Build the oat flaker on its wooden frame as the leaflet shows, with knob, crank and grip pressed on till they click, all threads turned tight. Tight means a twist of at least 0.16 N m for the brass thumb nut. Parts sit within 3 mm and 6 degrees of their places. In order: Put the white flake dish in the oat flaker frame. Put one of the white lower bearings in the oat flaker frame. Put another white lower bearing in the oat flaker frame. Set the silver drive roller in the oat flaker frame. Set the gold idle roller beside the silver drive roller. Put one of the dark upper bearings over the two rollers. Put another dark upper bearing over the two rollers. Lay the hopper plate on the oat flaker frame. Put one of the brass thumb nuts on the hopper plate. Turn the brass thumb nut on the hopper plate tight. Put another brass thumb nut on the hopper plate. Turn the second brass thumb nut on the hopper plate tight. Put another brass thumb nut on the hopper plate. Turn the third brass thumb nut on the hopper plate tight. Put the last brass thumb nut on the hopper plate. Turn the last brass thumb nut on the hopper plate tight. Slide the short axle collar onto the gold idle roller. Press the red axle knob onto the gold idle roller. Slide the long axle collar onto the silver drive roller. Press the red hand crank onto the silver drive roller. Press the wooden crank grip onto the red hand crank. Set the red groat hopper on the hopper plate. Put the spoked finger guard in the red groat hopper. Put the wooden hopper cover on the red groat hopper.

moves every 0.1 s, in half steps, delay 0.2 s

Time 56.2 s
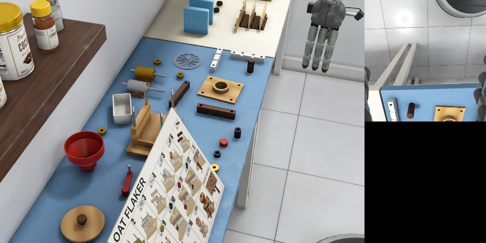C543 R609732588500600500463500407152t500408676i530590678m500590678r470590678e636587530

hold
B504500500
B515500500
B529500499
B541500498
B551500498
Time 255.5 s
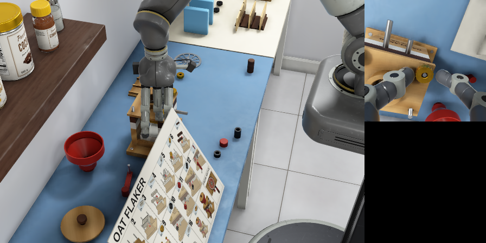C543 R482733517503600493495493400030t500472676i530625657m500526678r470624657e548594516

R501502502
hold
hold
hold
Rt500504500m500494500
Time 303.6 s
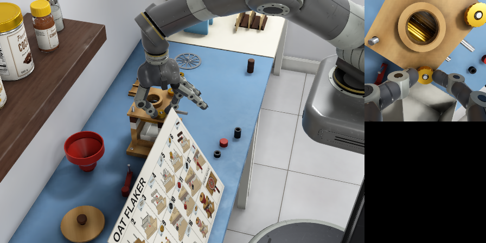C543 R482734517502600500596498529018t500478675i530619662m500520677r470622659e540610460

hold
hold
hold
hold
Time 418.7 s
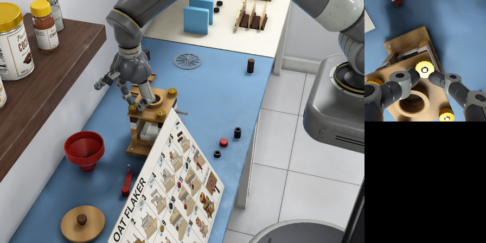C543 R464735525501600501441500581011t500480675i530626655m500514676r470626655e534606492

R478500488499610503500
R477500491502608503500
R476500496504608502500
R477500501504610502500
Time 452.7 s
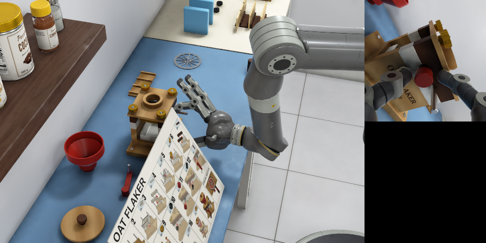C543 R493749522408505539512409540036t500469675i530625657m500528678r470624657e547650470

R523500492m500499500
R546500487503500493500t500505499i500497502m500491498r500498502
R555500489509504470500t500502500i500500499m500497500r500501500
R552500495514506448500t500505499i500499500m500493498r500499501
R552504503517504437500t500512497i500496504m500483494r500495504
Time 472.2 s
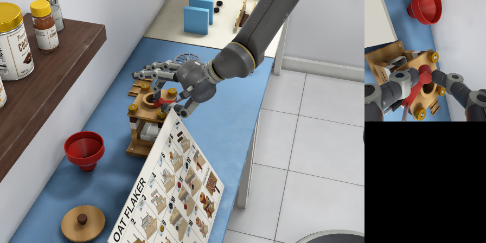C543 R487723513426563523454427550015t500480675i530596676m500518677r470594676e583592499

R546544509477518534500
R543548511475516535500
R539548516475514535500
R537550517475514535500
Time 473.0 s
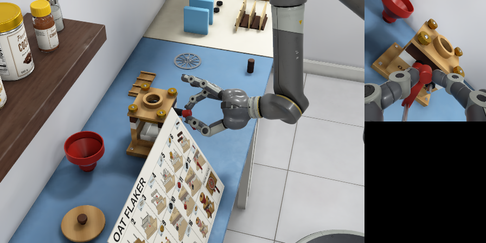C543 R505741520408528528506441581015t500480675i530596676m500518677r470594676e565627529

R517540534479504542500e525646598
R511532529485502536500e531626575
R506522520489500528500e527588549
R504512510e518550524
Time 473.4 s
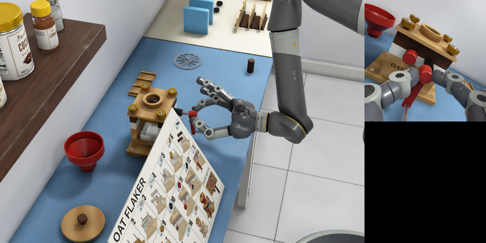C543 R509748526405506529524459588015t500480675i530596676m500518677r470594676e570655549

Re505518508
hold
R500500500500500500500
R498500501
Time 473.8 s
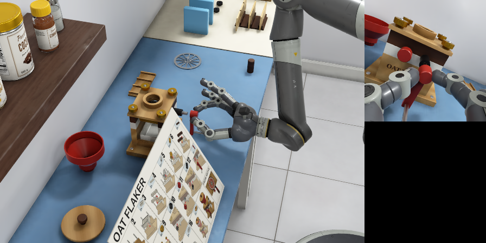C543 R509749527404500529527462589015t500480675i530596676m500518677r470594676e572661552

R494502502504504500500
R489502502506508498500
R485502502503506498500
R484500505502504499500
R486500504
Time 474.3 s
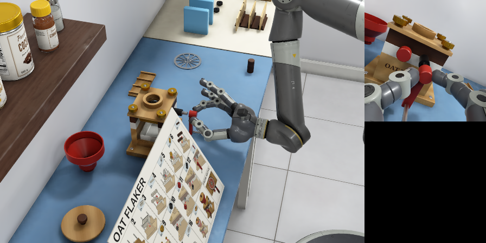C543 R508750528405500532530460587015t500480675i530596676m500518677r470594676e571662552

R488500503
hold
hold
hold
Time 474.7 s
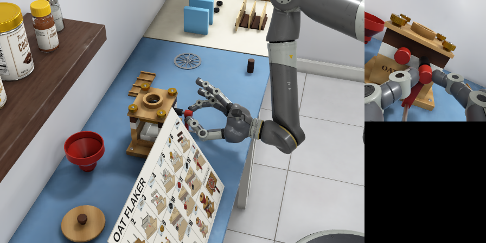C543 R505750529406500533530459586015t500480675i530596676m500518677r470594676e570662551

hold
R475500509e483486480
R456500514
R475500506
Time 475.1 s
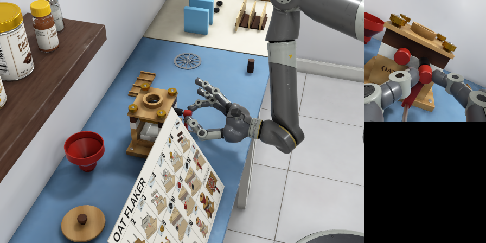C543 R503750530406500533530459586015t500480675i530596676m500518677r470594676e569660549

R492498503
R494498502
R494498502
hold
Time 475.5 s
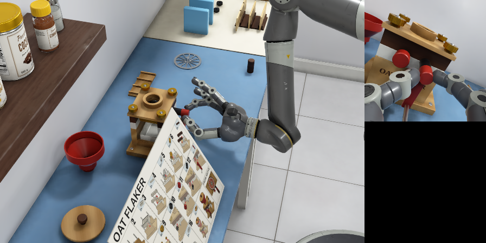C543 R502750530406500533530459586015t500481674i530596676m500519677r470594676e569660549

hold
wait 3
R500498500
R506498498
R512500497
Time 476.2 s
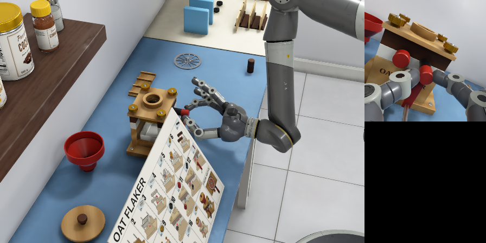C543 R502750529406500533530459586015t500481674i530596676m500519677r470594676e569660549

R517500494
hold
R506500498
hold
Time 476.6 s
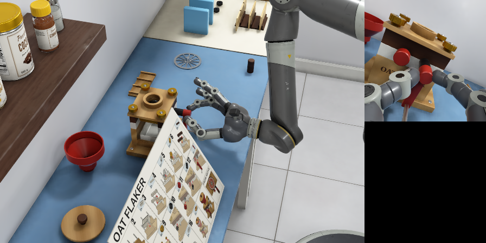C543 R504750529406500533530459586015t500480675i530596676m500518677r470594676e570661550

hold
R498500501
R492500503
R492498503
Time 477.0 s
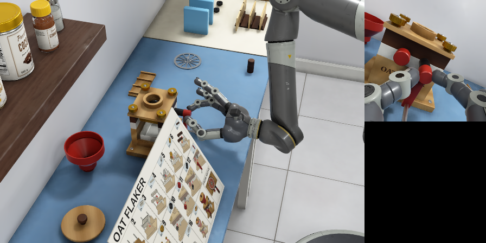C543 R504750529406500533530459586015t500480675i530596676m500518677r470594676e570661550

hold
hold
hold
Rt500512496m500482493
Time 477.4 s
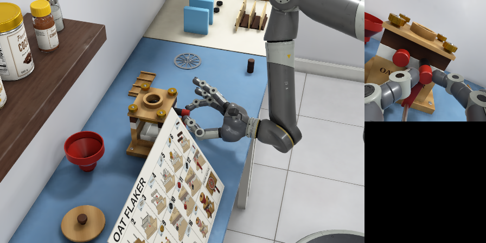C543 R503750529406500533530459586017t500479675i530596676m500520678r470594676e569661550

Rt500501500m500499500
R500500500t500498500m500501500
Rt500497500m500502500
Rt500497499m500503499
Rt500493500i500508496m500507500r500509496
Rt500492500i500516491m500507500r500519490
Rt500494501i500521487r500520489
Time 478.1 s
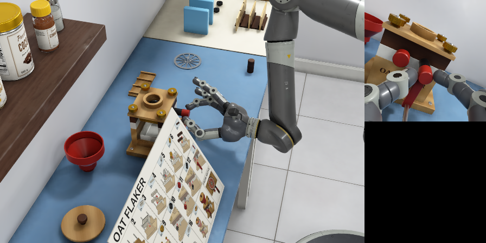C543 R503750529406500533530459586025t500476675i530598676m500523677r470596676e569661550

Ri500518487r500516489
R500500500i500510492r500511491
Ri500505496r500505496
Ri500505496r500506495
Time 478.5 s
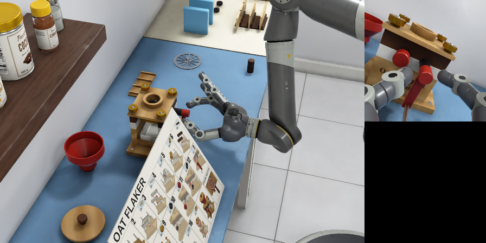C543 R503750529406500533530459586035t500470676i530617663m500528678r470616664e569661550

hold
Ri500505496r500505496
Ri500503497r500505496
R512500497t500502500m500498500
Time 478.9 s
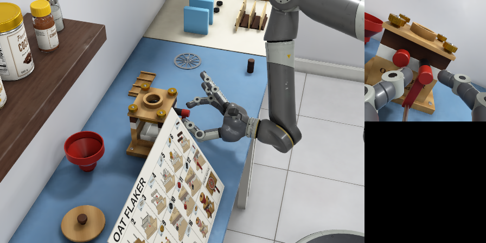C543 R503750529406500533530459586035t500470676i530623659m500528678r470620661e569661550

R531500490t500505499i500499500m500494499r500499500
R541500493505502490500t500502500i500503497m500499500r500502498e505490504
R535498503516506473500t500499500i500503497m500501501r500504496
R528500522527508457500i500503497r500503497e485414465
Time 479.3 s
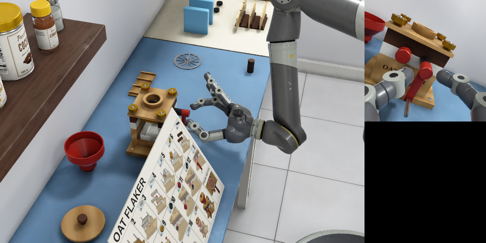C543 R509750528406503534530457585029t500473676i530619662m500525677r470620661e571661551

R531504552533510443500i500503497r500505496e484382446
R535506577533510441500i500503497r500503497e485370429
R535504584530506443500i500507494e495378425
R536506586525504443500r500505496e507392434
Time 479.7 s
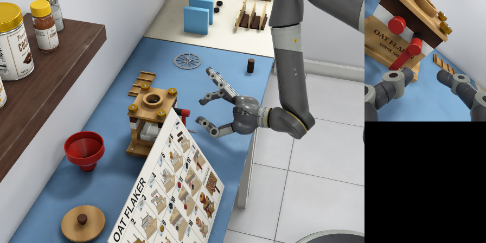C543 R516751539414528543513431571033t500471676i530618663m500527678r470621660e567638540

R538504589523502443500i500507493r500505496
R540502588518500443500i500503497
R540502588515498445500i500502498r500501499
R542502592510496446500i500503498r500501499
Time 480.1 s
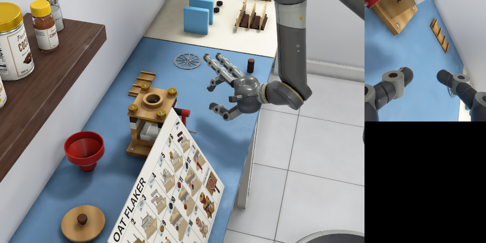C543 R526753561433555551477420556034t500471676i530622659m500527678r470624658e570618528

R545500592506494446500i500504496
R548500593503492448500i500502498
R548498593499490451500
R550496594497488450500
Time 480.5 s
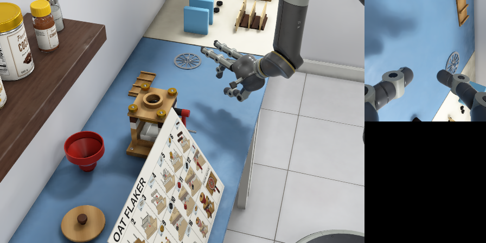C543 R535754578452572551449430550034t500470676i530625657m500527678r470623658e576608524

R552494593497486450500
R555494590495486451500
R554492589495484451500
R551494584494482449500
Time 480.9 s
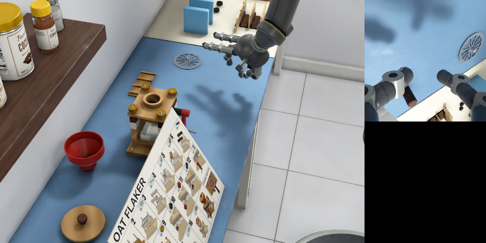C543 R546753599476586545422456544034t500470676i530625657m500527678r470623658e580606526

R547498574491482449500
R533504555491482456500
R517512530492486465500
R505512511495492477500
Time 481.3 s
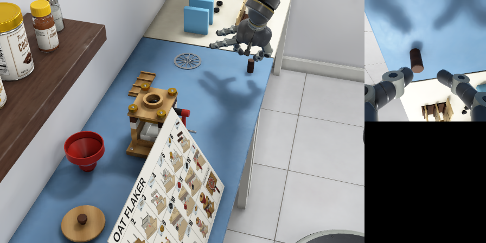C543 R557753616505593537405493531034t500470676i530625657m500527678r470623658e581610534

hold
hold
hold
hold
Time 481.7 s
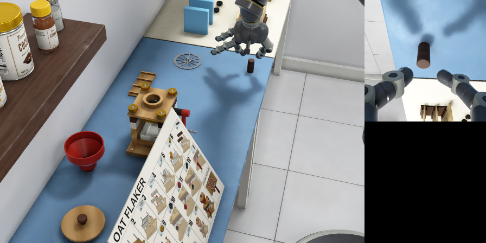C543 R558754616511593536404500529034t500470676i530625657m500527678r470623658e578614535

hold
R503520501
R505538504
R503542505
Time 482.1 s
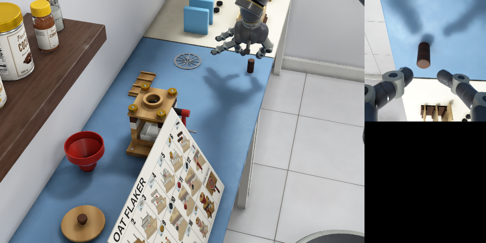C543 R558756616511593536404500529034t500470676i530625657m500527678r470623658e578615535

R500534504
R502526503
R502520503
R501512502
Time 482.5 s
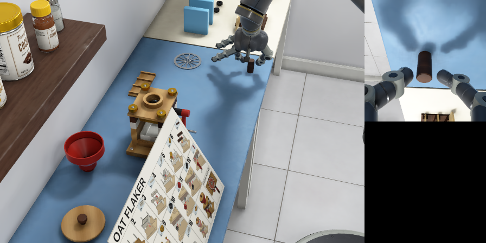C543 R558764617511593536404500529034t500470676i530625657m500527678r470623658e575621538

hold
hold
hold
Rt500504500m500495500
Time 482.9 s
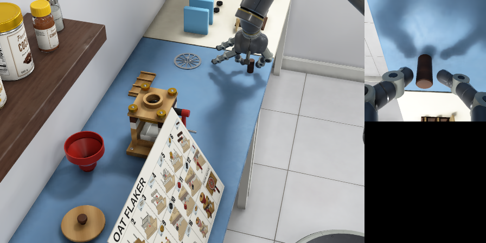C543 R559765618511593536404500529034t500470676i530625657m500527678r470623658e575622538

Rt500505500
R500500500m500494500
Rt500505500m500494500
Rt500505500m500494500
Rt500501500m500498500
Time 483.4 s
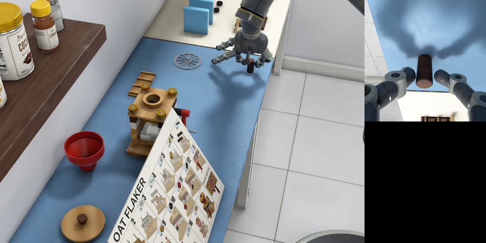C543 R559765618511593536404500529024t500475676i530625657m500522678r470623658e575622538

Rt500508497i500497503m500486494r500499500
Rt500517493i500493506m500473487r500496503
Rt500524489i500493506m500464480r500493506
Ri500492506m500465482r500494505
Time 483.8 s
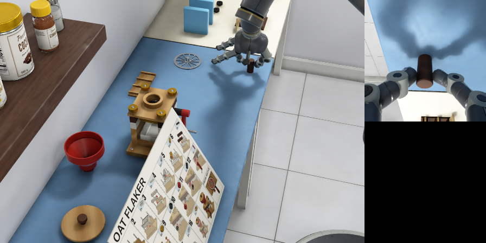C543 R559765618511593536404500529019t500477676i530624658m500519678r470621660e575622538

R500500500t500523490i500492506m500465482r500495504
Ri500492506r500495504
Ri500492505
Ri500492505r500497502
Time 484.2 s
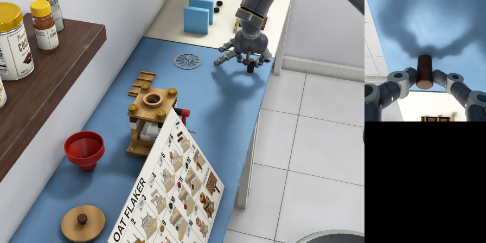C543 R559765618511593536404500529017t500478675i530614666m500518677r470612667e575622538

Ri500492505
Ri500492505
hold
R500496500
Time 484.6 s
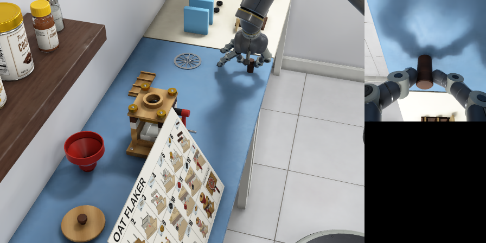C543 R559765618511593536404500529017t500478675i530604672m500518677r470607671e575622538

R500476500
R499458498499502503500
R499462491502510515500
R494478480506520532500
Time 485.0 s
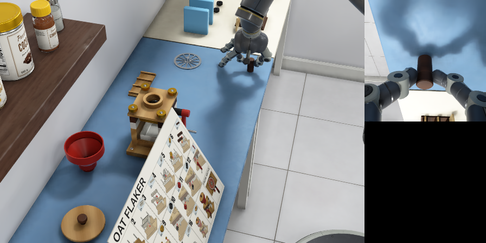C543 R558762618510593536404499529017t500478675i530600675m500518677r470606671e577618537

R481494452505528544500
R467506426501532554500
R460514412500532555500
R457516404498532553500
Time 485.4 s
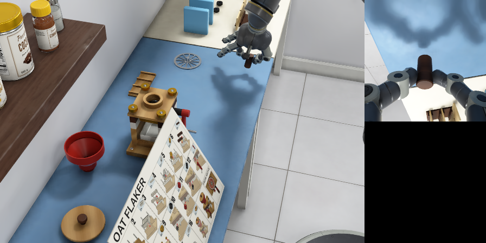C543 R555758610492592539414474544017t500478675i530599675m500518677r470606671e582610535

R457514399496530553500
R459512398495526551500
R459510398492524550500
R459510398489522550500
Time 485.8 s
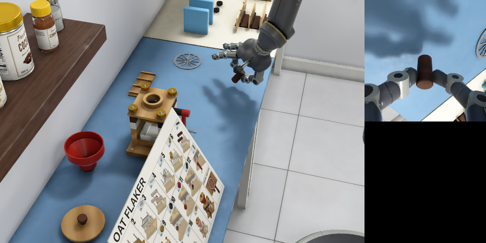C543 R545761589466584543444446562017t500478675i530599675m500518677r470606671e584609535

R459510398487522551500
R460510397483520551500
R462508396480516551500
R462508396476514551500
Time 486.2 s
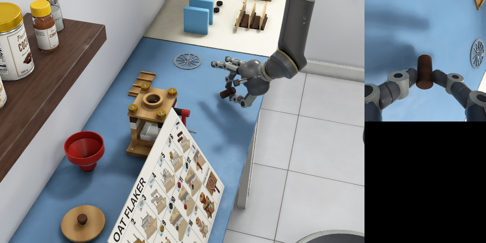C543 R536762567445571545479437574017t500478675i530599675m500518677r470606671e583617543

R462510396474514552500
R465512397473512551500
R467512400472508549500
R471512407472506546500e500638540
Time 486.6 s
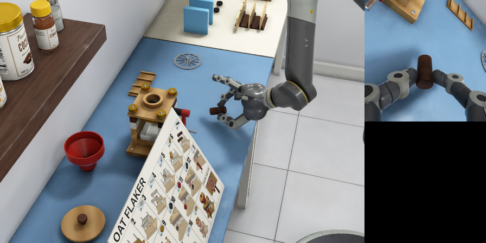C543 R528764544427555541510449586017t500478675i530599675m500518677r470606671e582638556

R479510426478504536500e499618520
R483508444486502526500e500590512
R491506470491500515500
R498504489
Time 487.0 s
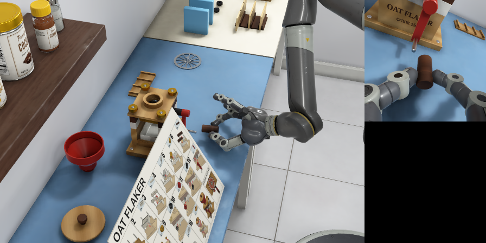C543 R522765526416539537527471592017t500478675i530599675m500518677r470606671e582662561

hold
R500500500
R498500501
R493500504501500502500
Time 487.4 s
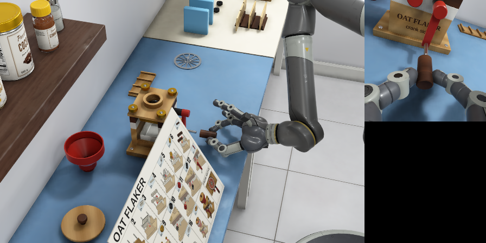C543 R521766524414536536528474593017t500478675i530599675m500518677r470606671e582665562

R485502507502502503500
R483502506
R484500505
R488498503
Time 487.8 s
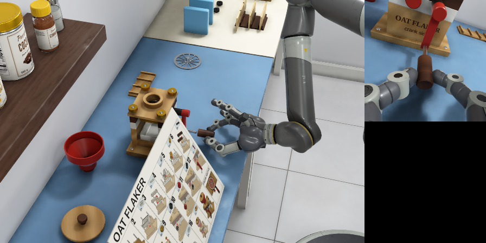C543 R518766525414534537529474592017t500478675i530599675m500518677r470606671e582666561

R489500502
hold
hold
R500498500
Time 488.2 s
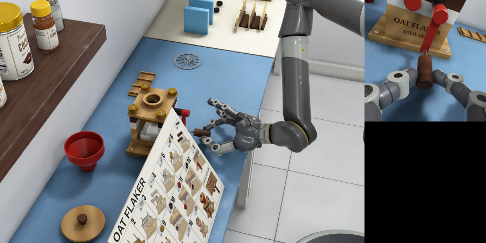C543 R516766525414535537529474592017t500478675i530599675m500518677r470606671e581665561

hold
hold
hold
R490500504
R480500506
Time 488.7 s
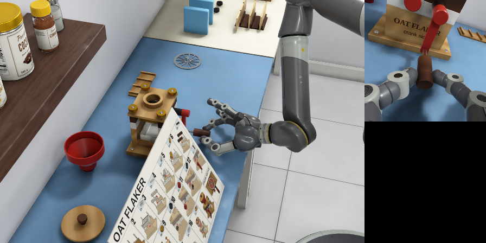C543 R516766525414535537529474592017t500478675i530599675m500518677r470606671e581664561

R475500506
R480498506
R488498503
hold
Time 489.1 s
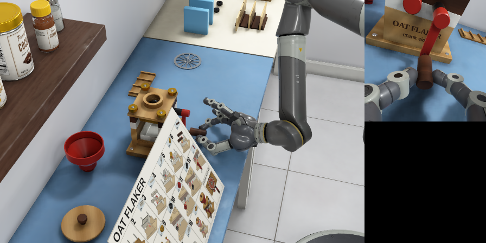C543 R512766527414534537529474592017t500478675i530599675m500518677r470606671e579663559

hold
hold
R494500502
R487500506
R486498504
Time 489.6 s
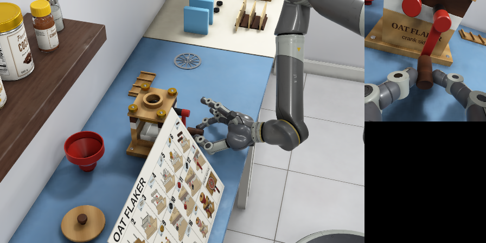C543 R511766527414535537529474592017t500478675i530599675m500518677r470606671e579662559

R488498503
R487498506
R485498507
R483496506
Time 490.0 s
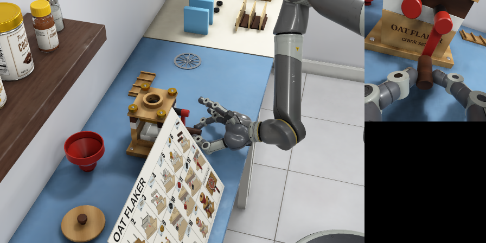C543 R509766527414535537529474592017t500478675i530599675m500518677r470606671e578662558

R478496507
hold
hold
hold
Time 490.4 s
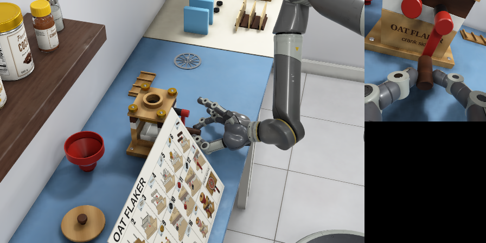C543 R508766527414535537529474592016t500479674i530599675m500518677r470606671e578661558

R490498504501500502500
hold
hold
R498498501
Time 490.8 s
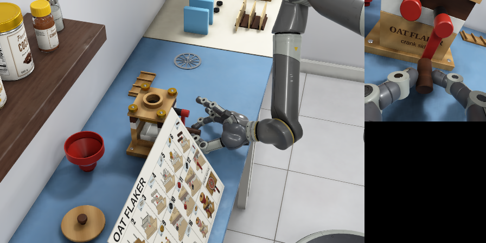C543 R508766528414535537529474592015t500479674i530599675m500517676r470606671e578661558

R506498498
R512500497
R517502496e500502500
R514502496
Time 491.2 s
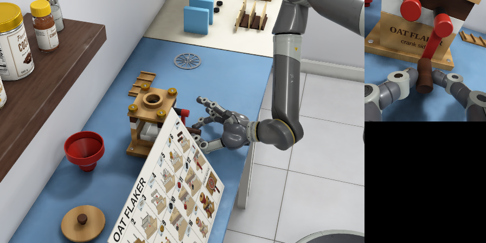C543 R508766527414534537529474592015t500479674i530599675m500517677r470606671e579662559

hold
hold
R502500499
R497500499
